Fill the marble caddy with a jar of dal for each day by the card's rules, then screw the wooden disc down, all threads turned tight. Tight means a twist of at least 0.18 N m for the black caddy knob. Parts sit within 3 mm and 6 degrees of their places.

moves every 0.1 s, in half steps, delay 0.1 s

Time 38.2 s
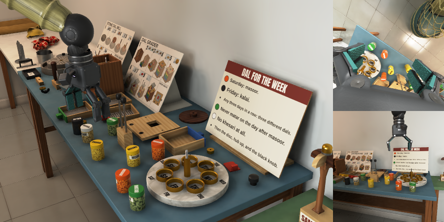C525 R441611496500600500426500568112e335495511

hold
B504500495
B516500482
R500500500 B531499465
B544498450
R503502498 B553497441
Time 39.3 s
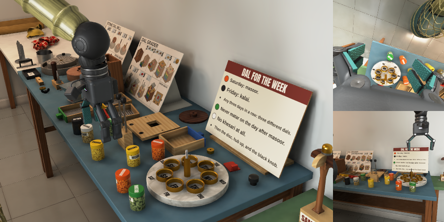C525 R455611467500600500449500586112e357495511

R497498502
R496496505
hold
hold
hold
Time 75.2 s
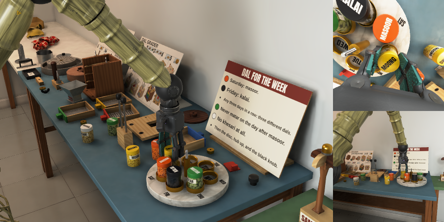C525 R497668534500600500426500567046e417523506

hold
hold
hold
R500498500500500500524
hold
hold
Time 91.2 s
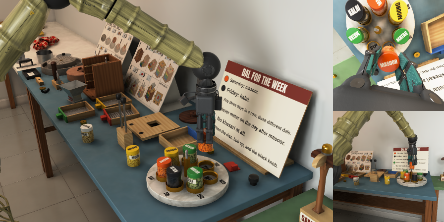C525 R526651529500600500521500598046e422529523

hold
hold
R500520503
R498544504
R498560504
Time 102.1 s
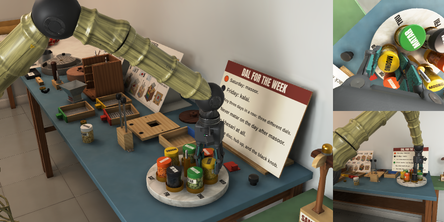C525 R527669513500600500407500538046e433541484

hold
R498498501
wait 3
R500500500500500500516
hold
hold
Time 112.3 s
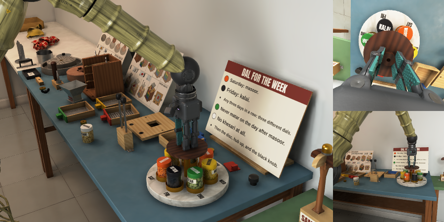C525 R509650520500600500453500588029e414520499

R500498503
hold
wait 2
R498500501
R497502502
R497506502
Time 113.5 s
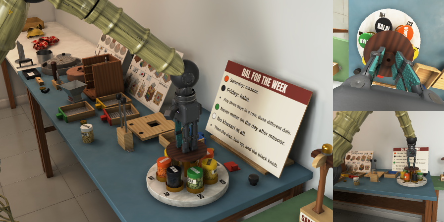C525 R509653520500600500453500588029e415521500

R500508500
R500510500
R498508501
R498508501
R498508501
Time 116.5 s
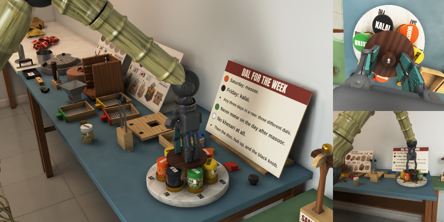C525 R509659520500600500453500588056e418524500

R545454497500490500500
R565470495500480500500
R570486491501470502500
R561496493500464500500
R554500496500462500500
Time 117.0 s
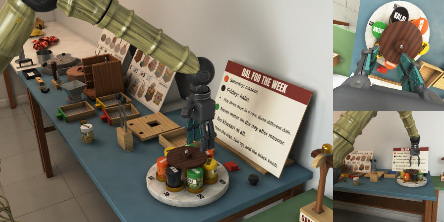C525 R522650519500600500441500581056e422527496

R554500496499462498500
R555504494499462498500
R555506494500462500500
R554506496502462499500
R554506496502462499500
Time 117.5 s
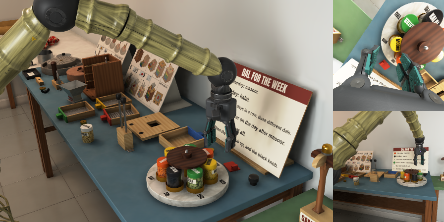C525 R537651517499600500416499555056e432539491

R554508496500462500500
R554512496499462498500
R552518497500464497500
R549520496502464499500
R545528497502462499500
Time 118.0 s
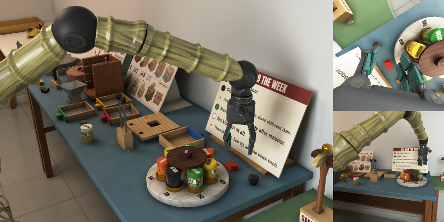C525 R552654515499600500403499522056e442553489

R540538498500462500500
R535550497499464498500
R528556497500468497500
R517556500502482499500
R507548500500494500500
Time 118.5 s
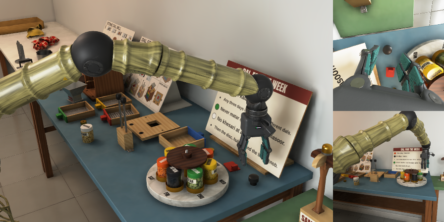C525 R562666514499600500401499489056e451569489

R501526502
hold
hold
hold
R496516501
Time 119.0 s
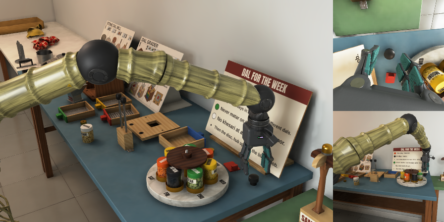C525 R563672514499600500401499486056e452573490

R493530500
R494538499499500498500
R498538501
R498530501
R498520501
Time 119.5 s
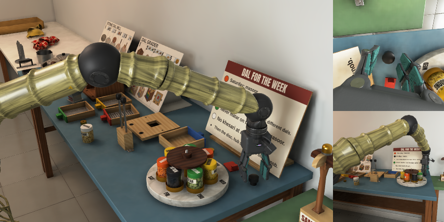C525 R562680513500600500401500486056e453575490

R498510501502500499500
hold
hold
hold
R500498500500500500470
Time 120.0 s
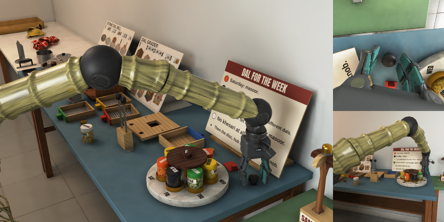C525 R562683514500600500401500486056e454577490

hold
hold
hold
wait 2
R498484501
R498458501
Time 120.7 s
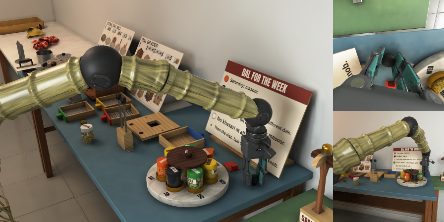C525 R563683514500600500401500486031e454577490

R490428503500496500500
R478406504500488500500
R462402505498480501500
R443412507498470501500
R425432510498464501500
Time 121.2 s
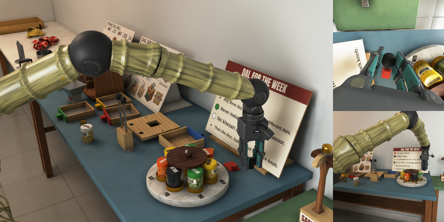C525 R558665514501600500402501478031e448564487

R413448509501462502500
R405460509501462502500e445438441
R402470512500462503500e446448443
R399476511500460503500
R399478511500462503500
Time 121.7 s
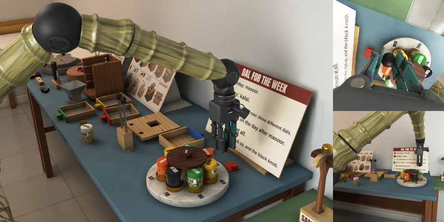C525 R536651517501600500415501447031e433545473

R401484510500466503500
R405492512500474503500
R425502510500484503500
R456512505
R481514504
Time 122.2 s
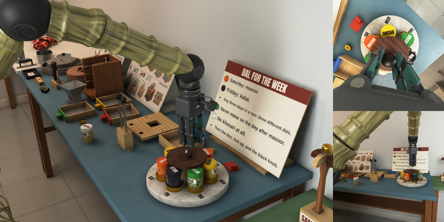C525 R511648520500600500433500426031e420535463

hold
hold
hold
hold
hold
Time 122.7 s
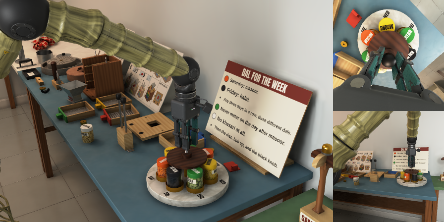C525 R509650520499600500433499426031e420535462

hold
R498504501
R498506501
R498508501
R498508501
R498508501
R500508500
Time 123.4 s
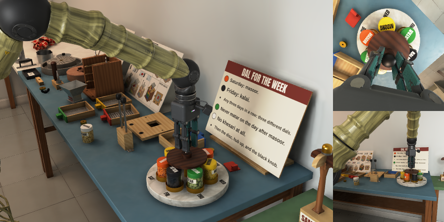C525 R509652520499600500433499426031e421536462

R500508500
R500506503
hold
hold
R501500502
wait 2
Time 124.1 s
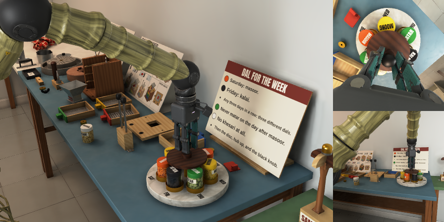C525 R509653520499600500433499426031e421536463

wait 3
R500500503502504499504
R500500503500508497500
R500500503499522498500
R500500503500546500500
R500500503500562500500
R500500503500568500500
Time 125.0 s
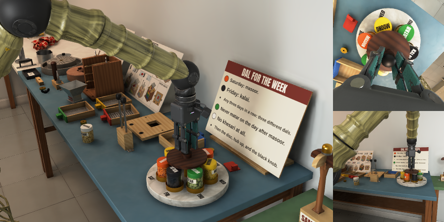C525 R509653520499600500421500439031e420534466

R498500501500570500500
R498500501499570498500
R501500502499570498500
R501500502500570500500
R501500502500568500500
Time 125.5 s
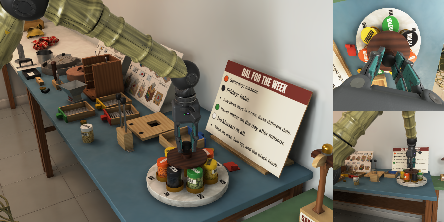C525 R509653520500600500400500499031e418527479

R500500500497568500500
R498500501497570500500
R500500503500570500500
R500500503500570500500
R500500503498570501500
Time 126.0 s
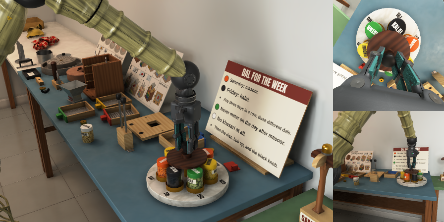C525 R509653520500600501420499560031e416523493

R498500501498570501500
R500500503500570500500
R500500503500568500500
R500500503500568500500
R500500503500568500500
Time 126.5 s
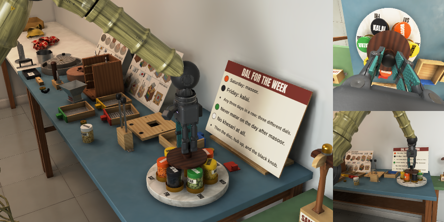C525 R509653520500600501473499596031e414521509

R500498503500570500500
R500498503500570500500
R500498503498570501500
R500498503500570500500
R500498503500570500500
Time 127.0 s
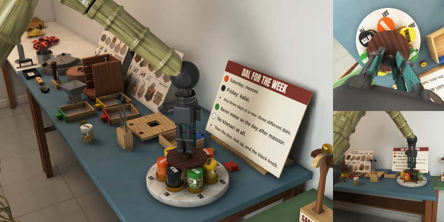C525 R509653520500600501536499593031e413522525

R502498503500568500500
R502498503499568498500
R502498503497568500500
R502498503500570500500
R502498503500570500500
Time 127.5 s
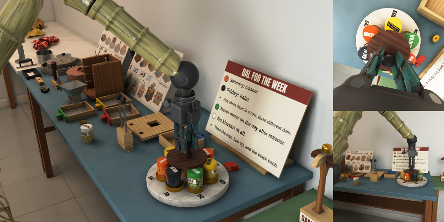C525 R509653520500600500585500552031e412525540

R502498503500568500500
R502498503500568500500
R502498503500570500500
R502498503500570500500
R502498503500570500500
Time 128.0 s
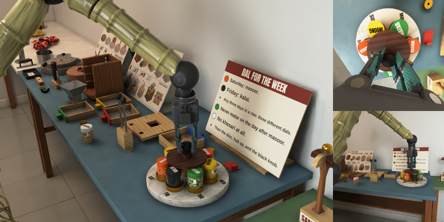C525 R509654520500600500599500490031e412531553

R501498502499570498500
R501498502499570498500
R502498503500568500500
R502498503500568500500
R502498503500568500500
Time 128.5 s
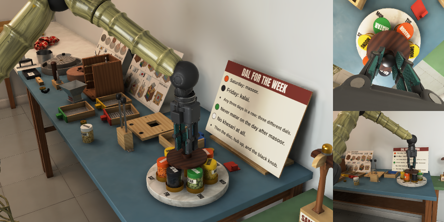C525 R509654520500600500572500431031e412538565

R501498502500568500500
R501498502500570500500
R501498502500570500500
R501498502500568500500
R501498502500562500500
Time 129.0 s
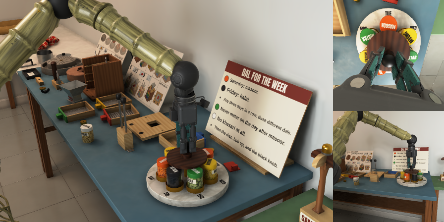C525 R509654520500600500516500401031e412546574

R501498502500550500500
R501498502500526500500
R501498502500508500500
hold
hold
